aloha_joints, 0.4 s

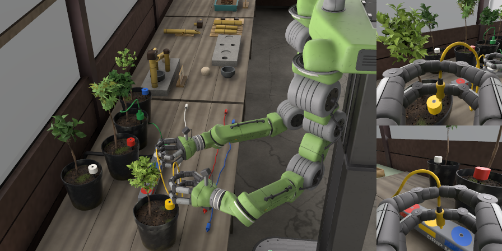R joints -25 -15 25 80 63 -8 26, 593 72 943, 85 52 -5, 52 -85 9, 0, tips 18 -6 131, 18 6 132, -18 11 129, -18 -11 129. L joints 54 -32 48 92 113 -97 41, 479 328 1052, 90 -43 -7, -43 -89 -11, 0, tips 18 8 133, 18 -4 133, -18 -9 129, -18 13 129. Torso joints 724. Base. Camera 237 1350 1969, 15 -81 -56, -99 -15 -4
[0.944, -0.558, 0.830, 1.598, 1.966, -1.700, 0.722, 0.00, 0.018, 0.008, 0.133, 0.018, -0.004, 0.133, -0.018, -0.009, 0.129, -0.018, 0.013, 0.129, -0.437, -0.254, 0.432, 1.405, 1.099, -0.143, 0.452, 0.00, 0.018, -0.006, 0.131, 0.018, 0.006, 0.132, -0.018, 0.011, 0.129, -0.018, -0.011, 0.129, 0.724, 0.000, 0.000, 0.000]

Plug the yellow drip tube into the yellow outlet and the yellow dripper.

[0.897, -0.538, 0.791, 1.548, 1.945, -1.528, 0.692, 0.00, 0.018, -0.024, 0.102, 0.018, 0.034, 0.087, -0.018, 0.026, 0.095, -0.018, -0.022, 0.098, -0.566, 0.023, 0.157, 1.319, 1.078, 0.189, 0.403, 0.00, 0.018, 0.020, 0.105, 0.018, -0.033, 0.087, -0.018, -0.025, 0.096, -0.018, 0.026, 0.095, 0.724, 0.000, 0.000, 0.000]
